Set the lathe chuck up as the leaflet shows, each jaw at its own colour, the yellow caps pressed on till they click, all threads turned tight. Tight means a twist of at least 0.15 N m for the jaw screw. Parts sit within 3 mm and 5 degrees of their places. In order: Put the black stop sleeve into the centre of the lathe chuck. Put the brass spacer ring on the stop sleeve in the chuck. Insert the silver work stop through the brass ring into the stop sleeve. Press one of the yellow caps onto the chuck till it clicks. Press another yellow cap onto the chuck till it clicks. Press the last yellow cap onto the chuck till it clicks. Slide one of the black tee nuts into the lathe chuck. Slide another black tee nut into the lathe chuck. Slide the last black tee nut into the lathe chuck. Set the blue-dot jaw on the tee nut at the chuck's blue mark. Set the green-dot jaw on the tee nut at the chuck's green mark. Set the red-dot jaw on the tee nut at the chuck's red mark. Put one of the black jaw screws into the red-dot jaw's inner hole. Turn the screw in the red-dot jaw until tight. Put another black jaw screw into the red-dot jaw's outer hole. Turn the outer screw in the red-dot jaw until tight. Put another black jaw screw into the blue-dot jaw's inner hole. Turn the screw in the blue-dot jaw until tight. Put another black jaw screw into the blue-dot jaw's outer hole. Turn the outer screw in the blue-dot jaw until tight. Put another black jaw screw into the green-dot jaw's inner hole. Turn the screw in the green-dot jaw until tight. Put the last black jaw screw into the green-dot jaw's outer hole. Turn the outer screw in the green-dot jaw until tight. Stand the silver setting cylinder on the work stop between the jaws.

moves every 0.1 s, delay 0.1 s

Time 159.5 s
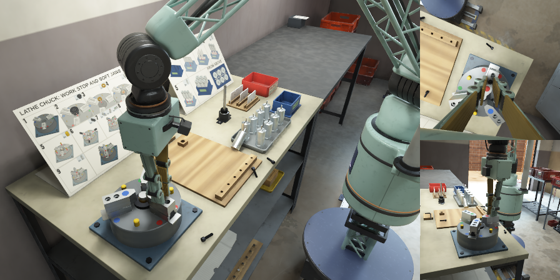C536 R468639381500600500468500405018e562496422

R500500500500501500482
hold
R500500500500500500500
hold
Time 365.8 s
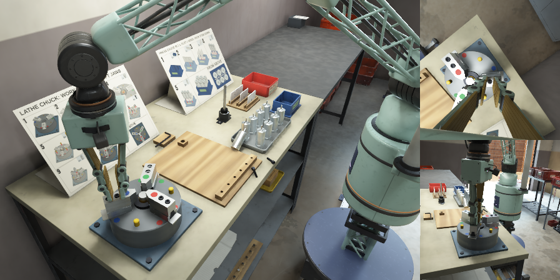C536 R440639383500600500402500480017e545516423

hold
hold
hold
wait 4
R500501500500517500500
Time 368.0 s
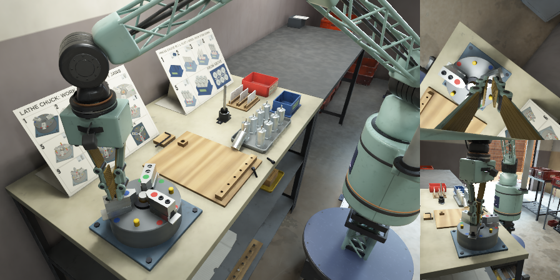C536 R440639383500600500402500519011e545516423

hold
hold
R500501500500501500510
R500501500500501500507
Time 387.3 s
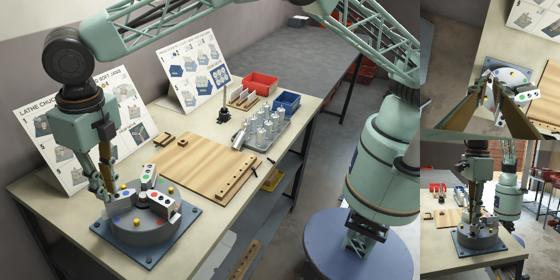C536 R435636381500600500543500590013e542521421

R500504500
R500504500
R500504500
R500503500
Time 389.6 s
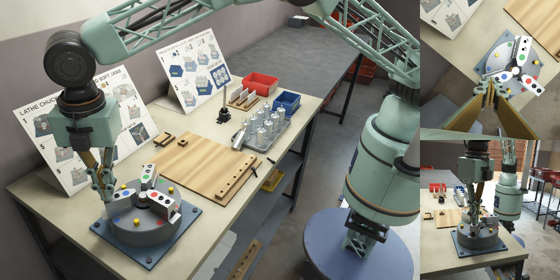C536 R435637381500600500598500483000e542522421

R500504500500542500500
R500504500500539500500
R500504500500525500500
R500504500500510500500
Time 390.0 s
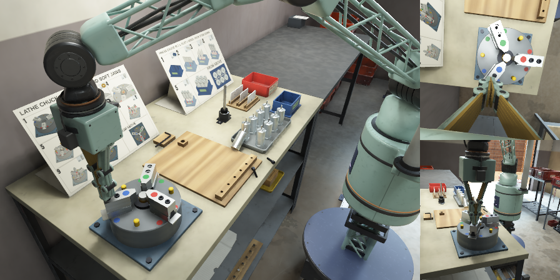C536 R435637381500600500577500437000e542522421

hold
hold
R499501500
R499499500500497500500
R500499500500483500500
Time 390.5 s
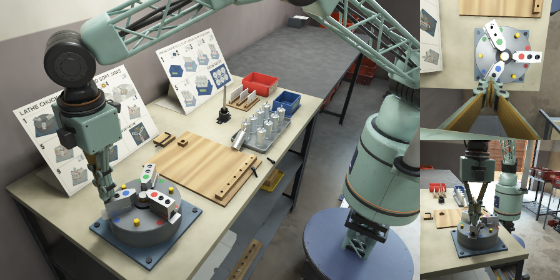C536 R435637381500600500577500436000e541522421

R501499500500467500500
R500500500500460500500
R500500500500473500500
hold
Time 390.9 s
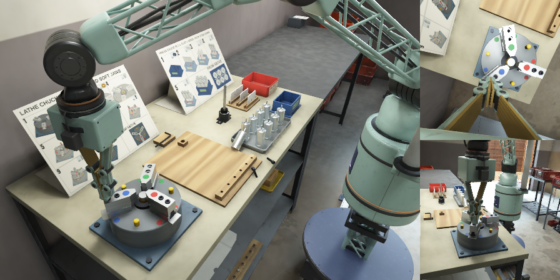C536 R435637381500600500597500475000e542522421

R500500500500499500500
hold
hold
R500499500500500500500
R500498500500497500500
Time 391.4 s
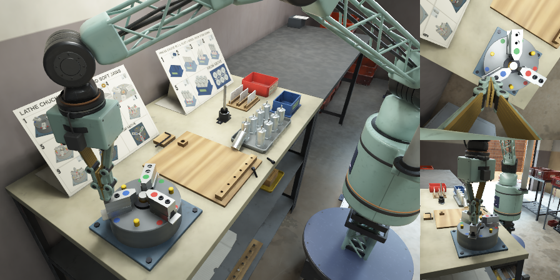C536 R435637381500600500598500478000e542522421

R500498500500483500500
R500500500500468500500
R500501500500459500500
R500500500500458500500
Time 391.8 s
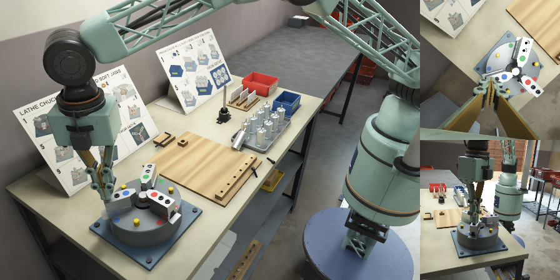C536 R435637381500600500599500517000e542521421

R500499500500458500500
R500500500500458500500
R500500500500458500500
R500500500500458500500
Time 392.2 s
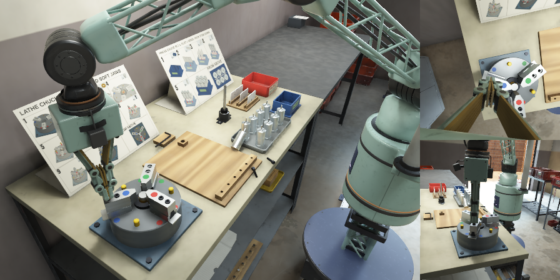C536 R435637381500600500571500571000e542521421

R500500500500458500500
R500500500500458500500
R500500500501459500500
R500500500501458500500
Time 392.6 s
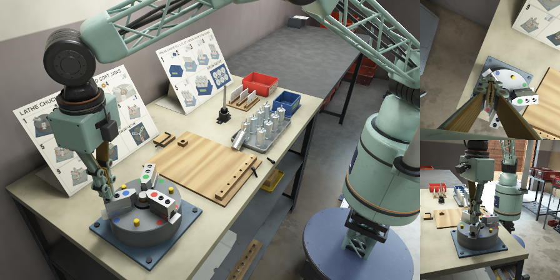C536 R435637381500600500517500599000e542521421

R500501500500458500500
R500500500500458500500
R500499500500459500500
R500500499500458500500
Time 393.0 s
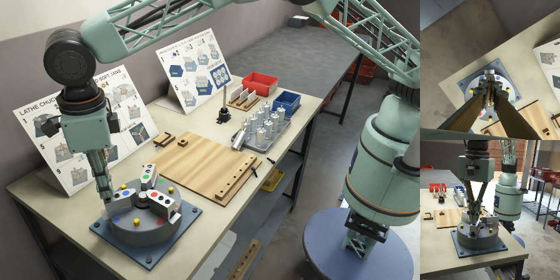C536 R435637381500600500464500593000e542521421

R500501500500458500500
R500500500500458500500
R500499500500458500500
R500500500500458500500
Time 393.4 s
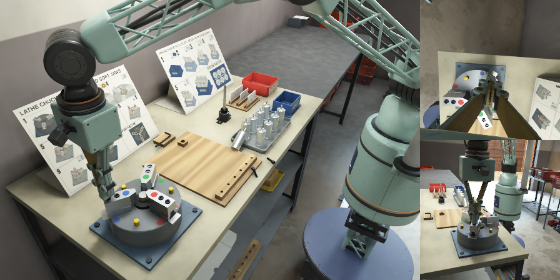C536 R435637381500600500413500548000e542521421

R500501500500459500500
R500500500501459500500
R500500500501458500500
R500500500500458500500
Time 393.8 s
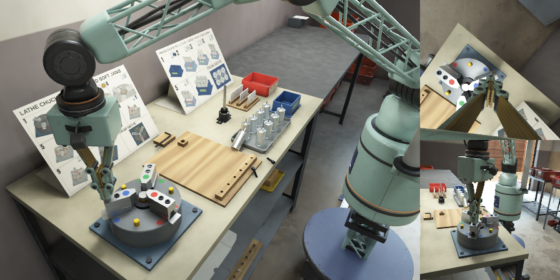C536 R435637381500600500401500490000e542521421

R500500501500458500500
R500500500500459500500
R500500499500459500500
R500501500500458500500
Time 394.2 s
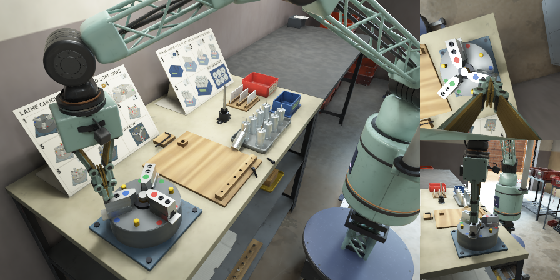C536 R435637381500600500424500435000e542521421

R500500500500458500500
R500499500500458500500
R500500500500459500500
R500502500500472500500
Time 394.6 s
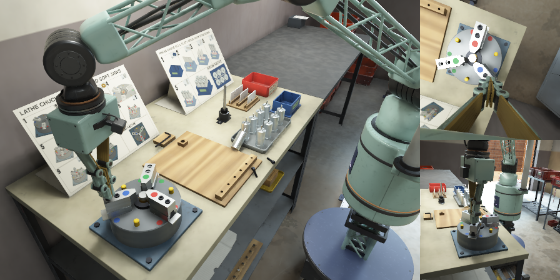C536 R435637381500600500476500403000e542521421

R500504500
R500504500500512500500
R500502500500531500500
R500502500500542500500
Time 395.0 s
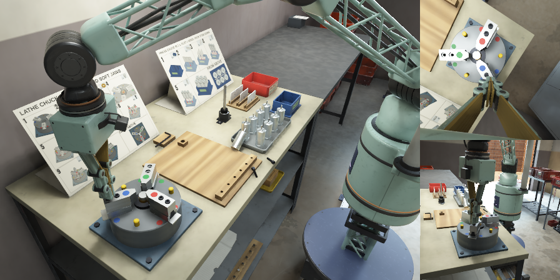C536 R435637381500600500467500406000e542521421

R500502500500544500500
R500502500500544500500
R500502500500543500500
R500502500500543500500
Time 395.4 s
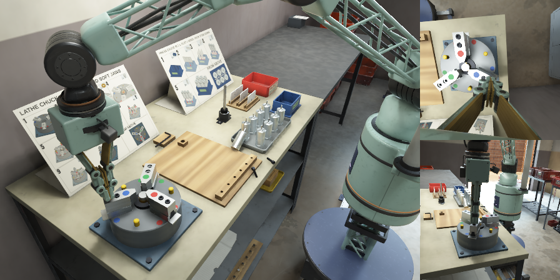C536 R435637381500600500422500437000e542521421

R500502500500543500500
R500502500500543500500
R500502500500543500500
R500502500500544500500
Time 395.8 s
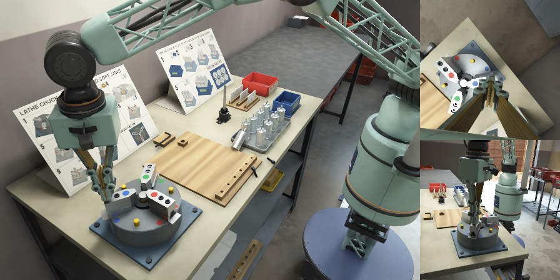C536 R435638381500600500400500502000e542521421

R500502500500543500500
R500502500500543500500
R500502500500543500500
R500502500500543500500
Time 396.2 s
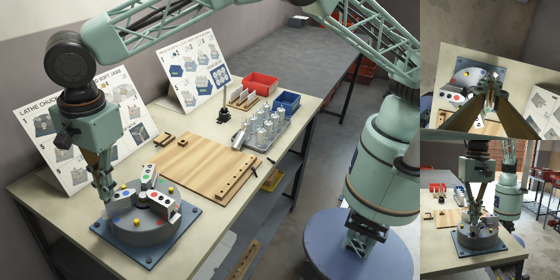C536 R435638381500600500416499554000e542522421

R500502500500543500500
R500503500500544500500
R500503500500544500500
R500503500500543500500
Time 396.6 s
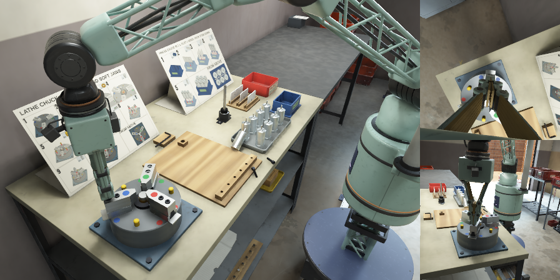C536 R435638381500600501471499596000e541522421

R500503500500543500500
R500503500500544500500
R500503500500544500500
R500503500500543500500
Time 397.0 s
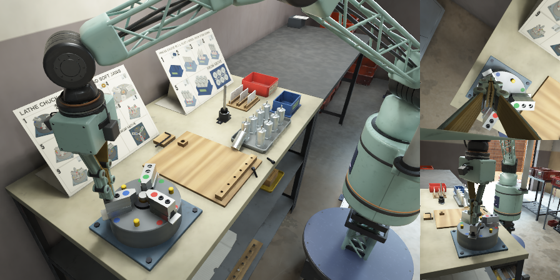C536 R435638381500600501532499595000e541522421

R500503500500543500500
R500503500500543500500
R500503500500543500500
R500503500500543501500
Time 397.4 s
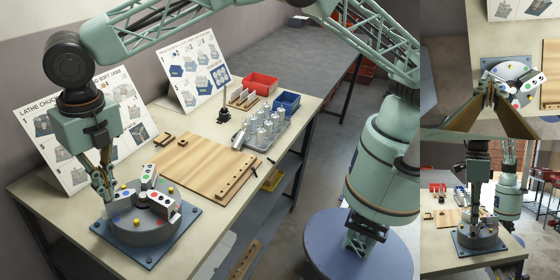C536 R435638381500600501581500558000e541522421

R500503500500543501500
R500503500500544500500
R500503500499543499500
R500503500500543500500
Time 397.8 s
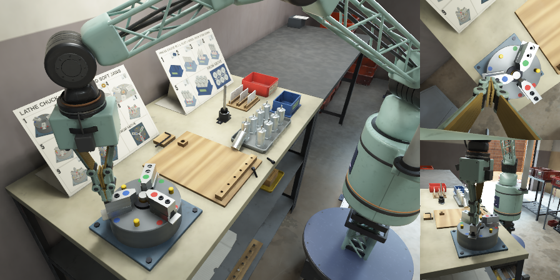C536 R435638381500600500600500500000e541522421

R500503500500544501500
R500503500500544500500
R500503501500540500500
R500503500500526499500
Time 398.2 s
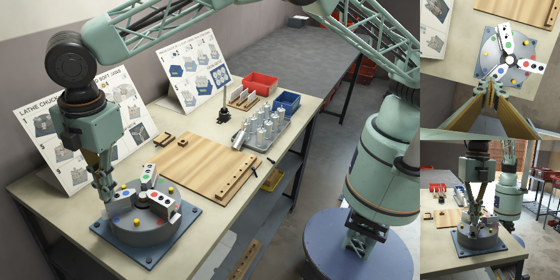C536 R435638381500600500582500442000e542522421

hold
R500503500500502500500
hold
hold
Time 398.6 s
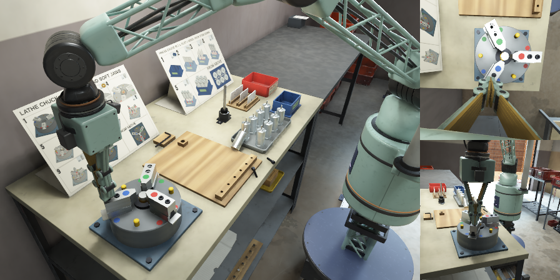C536 R435638381500600500576501435000e542522421

R500501501
R500499501500497500500
R500499500500483500500
R500499500500467500500
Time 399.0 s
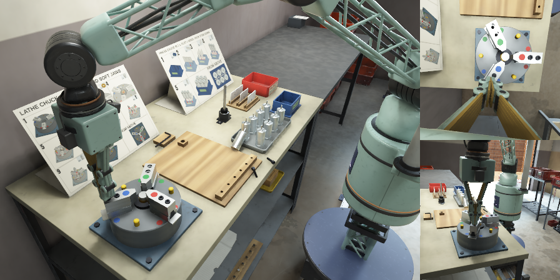C536 R435637381500600500582500443000e542521421

R500500500500459500500
R500500500500457500500
R500500500500457500500
R500500500500457500500
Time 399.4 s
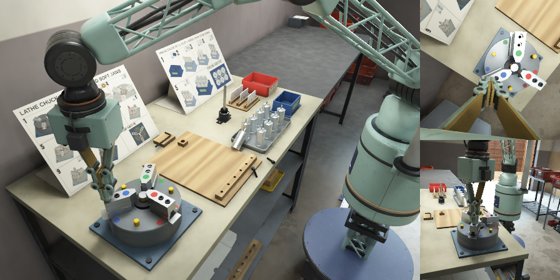C536 R435637381500600500600500501000e542521421

R500499500500458500500
R500499500500458500500
R500500500500458500500
R500500500500458500500
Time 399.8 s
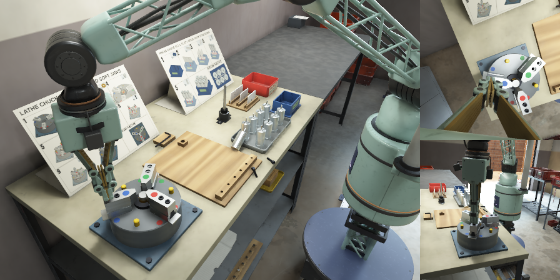C536 R435637381500600500585500553000e542521421

R500500500501457500500
R500500500501457500500
R500501499500457500500
R499500500500458500500
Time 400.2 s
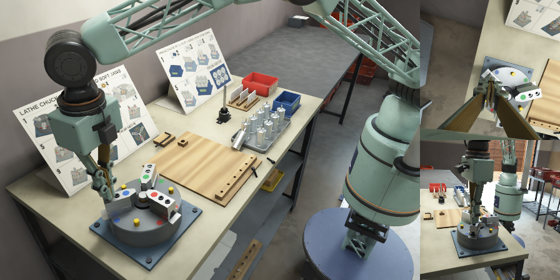C536 R435637381500600500530500595000e542521421

R500500500500458500500
R500500500500458500500
R500500500500458500500
R500500500500457500500
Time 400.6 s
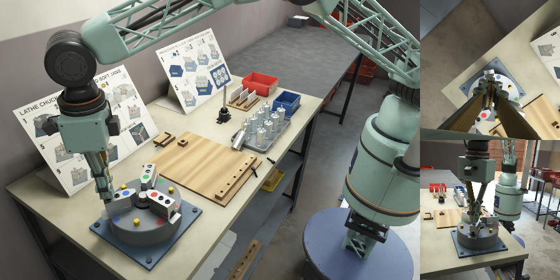C536 R435637381500600500470500595000e542521421

R500500500501457500500
R500500500501457500500
R500500500500458500500
R500500500500458500500
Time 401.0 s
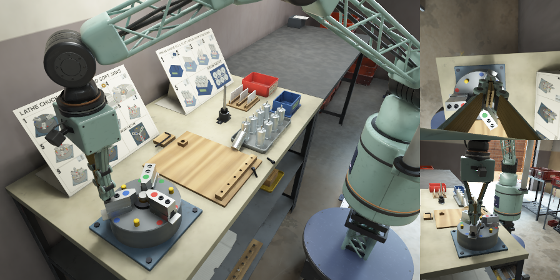C536 R435637381500600500419499559000e542521421

R500500500500458500500
R500500500500457500500
R500500500500457500500
R500500500500458500500
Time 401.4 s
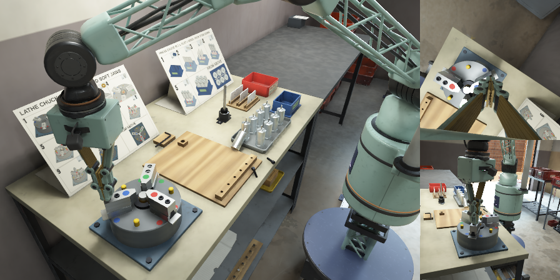C536 R435637381500600500400500501000e542521421

R500500500500458500500
R500500500500458500500
R500500500500457500500
R500500500501458500500
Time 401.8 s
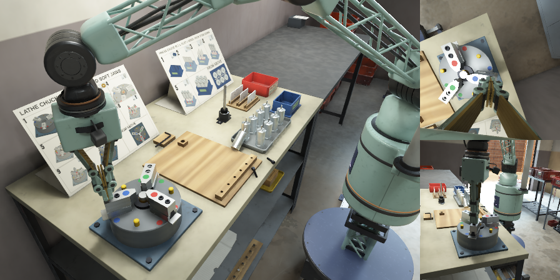C536 R435637381500600500418500442000e542521421

R500500500501458500500
R500500500500458500500
R500501500500457500500
R500501500500462500500
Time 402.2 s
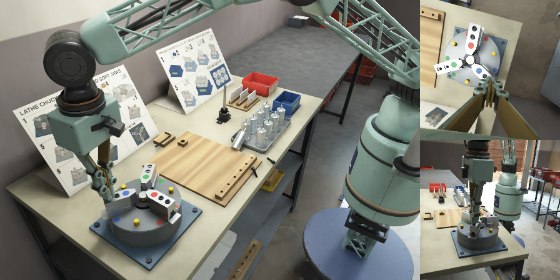C536 R435637381500600500467500406000e542521421

R500503500500478500500
R500504500500498500500
R500504500500520500500
R500504500500536500500
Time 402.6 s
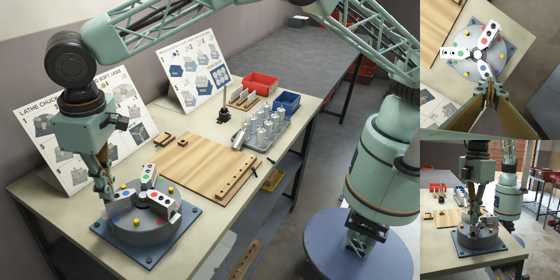C536 R435638381499600500476500403000e542522421

R500504500500544500500
R500504500500545500500
R500504500500544500500
R500504500500543500500
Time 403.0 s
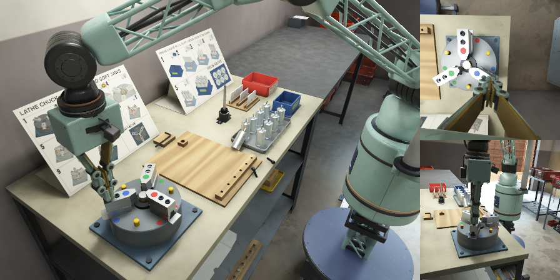C536 R435638381499600500424500436000e542522421

R500504500500544500500
R500504500500544500500
R500504500500544500500
R500504500500543500500
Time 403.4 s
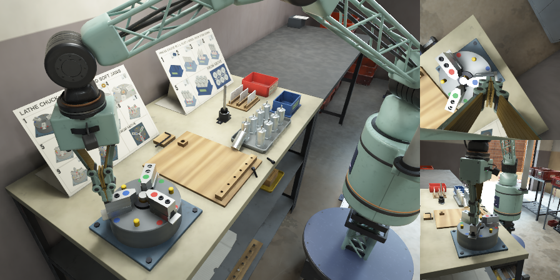C536 R435638381499600500400499493000e542522421

R500504500500543500500
R500504500500544500500
R500504500499544500500
R500504500499544500500
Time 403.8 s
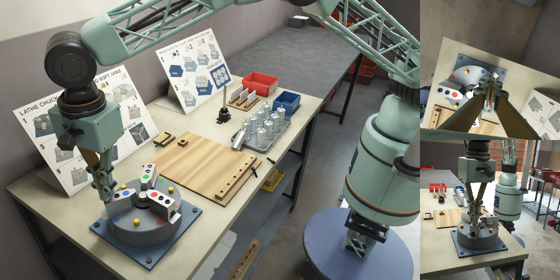C536 R435638381499600500415499552000e542521421

R500504500500543500500
R500504500500544499500
R500504500500544499500
R500504500500543500500
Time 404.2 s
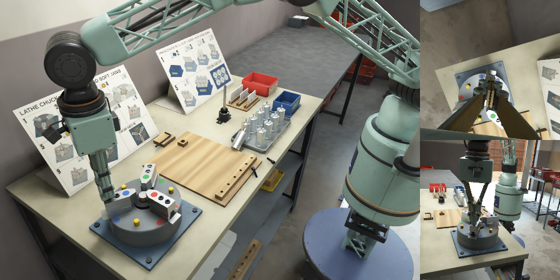C536 R435638381500600500461500592000e541522421

R500504500500543500500
R500504500500544500500
R500504500500544500500
R500504500500544500500
